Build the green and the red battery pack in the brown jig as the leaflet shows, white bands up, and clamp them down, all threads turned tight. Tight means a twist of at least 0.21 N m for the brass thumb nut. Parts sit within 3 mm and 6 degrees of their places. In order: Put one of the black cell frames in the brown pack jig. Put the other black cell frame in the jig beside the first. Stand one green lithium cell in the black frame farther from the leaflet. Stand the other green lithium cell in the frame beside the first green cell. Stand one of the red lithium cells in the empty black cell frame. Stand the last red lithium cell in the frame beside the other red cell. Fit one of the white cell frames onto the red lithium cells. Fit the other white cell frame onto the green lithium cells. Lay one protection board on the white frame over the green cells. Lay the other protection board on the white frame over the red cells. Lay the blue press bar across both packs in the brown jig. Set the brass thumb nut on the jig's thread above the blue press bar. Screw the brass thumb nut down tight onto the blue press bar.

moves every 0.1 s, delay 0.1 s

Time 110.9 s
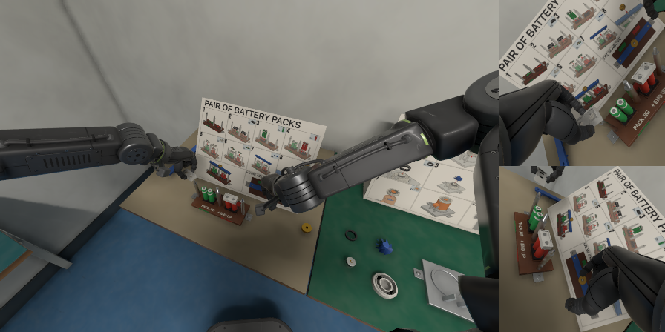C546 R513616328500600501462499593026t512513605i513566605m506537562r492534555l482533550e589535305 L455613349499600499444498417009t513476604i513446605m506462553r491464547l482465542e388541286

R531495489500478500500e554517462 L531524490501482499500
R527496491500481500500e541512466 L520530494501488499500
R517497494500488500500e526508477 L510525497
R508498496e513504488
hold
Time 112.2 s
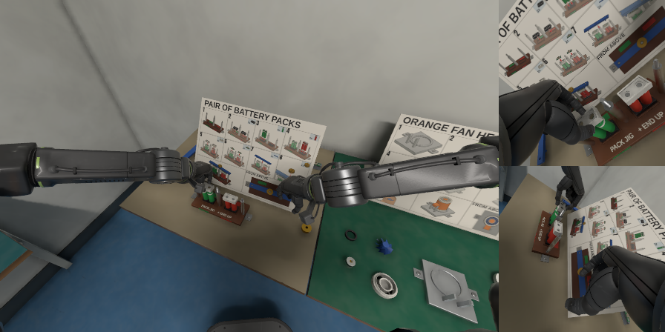C546 R523614324500600501441499581026t512513605i513566605m506537562r492533555l482533550e606540292 L463623347500600499459499409009t513476604i513446605m506462553r491464547l482465542e393548292

hold
hold
L500501499501499500500
L500503499
L500505500
L500506500500499500500
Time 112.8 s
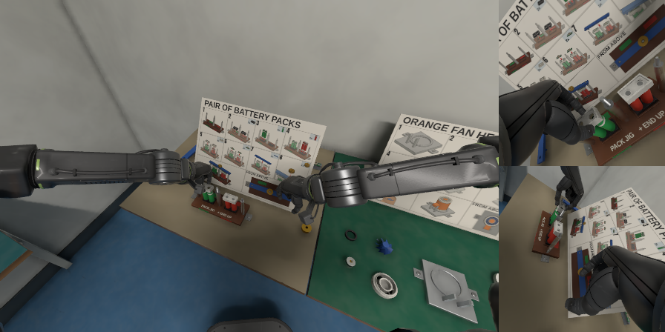C546 R523614324500600501441499581026t512513605i513566605m506537562r492533555l482533550e606540292 L463624347500600500460500409009t513476604i513446605m506462553r491464547l482465542e393548292

L500506500
L500506499
L499506499
L499506499
hold
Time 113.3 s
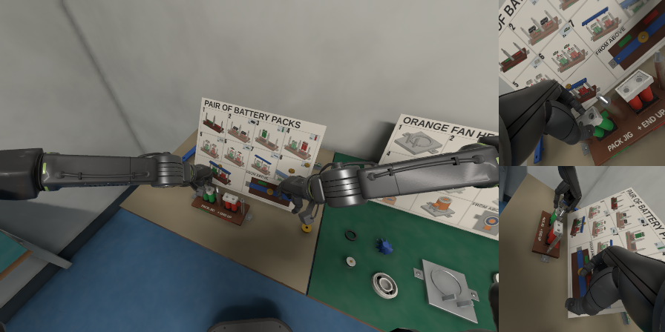C546 R523614324500600501441499581026t512513605i513566605m506537562r492533555l482533550e606540292 L463627347500600500460500408009t513476604i513446605m506462553r491464547l482465542e394550292

L500501499
hold
Lt502487496
hold
hold
Rt500497501i500503501
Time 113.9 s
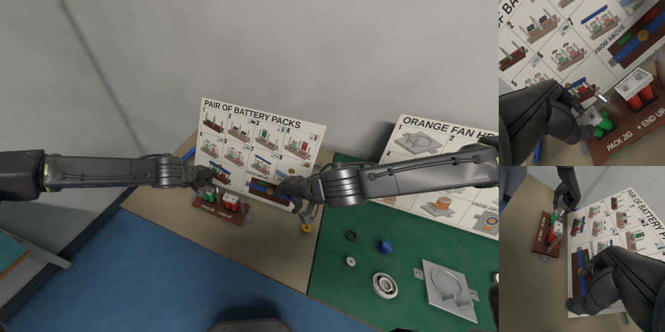C546 R523614324500600501441499581026t512513605i513566605m506537562r492533555l482533550e606540292 L463627347500600500460500408009t513476604i513446605m506462553r491464547l482465542e394551292

Rt500490501i500511501
Rt500483500i500518499
Rt500481498i500518497
Rt500486498
Ri500506499
